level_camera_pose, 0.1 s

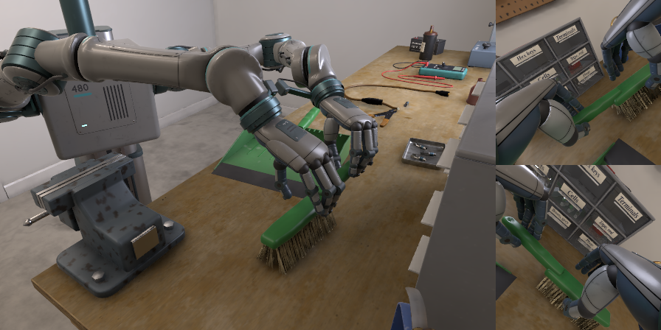R 85 320 456, 9 99 -5, 84 -10 -54, 58, tips 15 11 122, 21 84 123, 4 84 123, -12 85 119, -28 86 105. L 168 326 549, -1 93 -37, -58 30 76, 18, tips 16 -30 122, 21 -65 123, 4 -61 123, -12 -58 119, -27 -63 108. Camera 395, -2 50 87, 100 3 0
R521580364509599495584490446058t500500500i500500500m500500500r500500500l500500500 L542582387499593463442530576018t500500500i500500500m500500500r500500500l500500500

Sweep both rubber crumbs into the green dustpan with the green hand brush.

R521584364509599495584490446058t501499500 L542582387499593463443530576003t498479492i500509498m500508497r500502499
